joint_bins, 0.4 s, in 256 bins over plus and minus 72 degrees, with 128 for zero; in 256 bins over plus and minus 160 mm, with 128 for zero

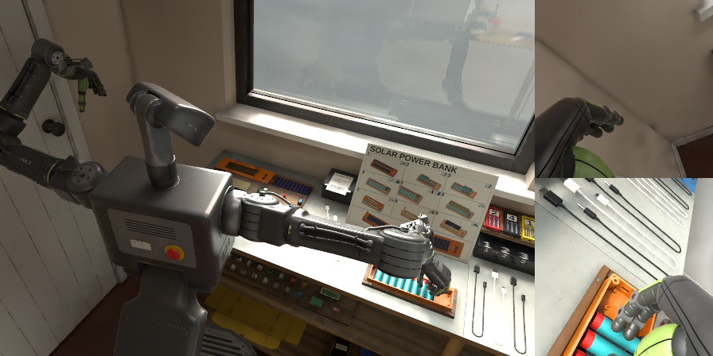R joints 60 105 -94 93 59 -61 108, 218 -697 36, 3 8 -100, -21 -97 -9, 20, tips 15 28 124, 23 63 124, 6 63 125, -10 40 65, -21 39 59. L joints 110 83 -67 102 89 -96 18, 400 446 395, 0 0 -100, -100 0 0, 96, tips 15 12 123, 21 -106 124, 4 -106 125, -13 -107 122, -28 -104 102. Torso joints 390. Base. Camera -603 -381 1006, 77 17 -62, 24 -97 3

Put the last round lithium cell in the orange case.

129 132 133 131 130 123 124 61 128 128 128 129 129 129 129 129 127 128 128 128 128 128 128 128 128 128 128 128 128 128 255 128 128 128 128 128 128 128 128 128 128 128 128 128 128 128 128 128 128 128
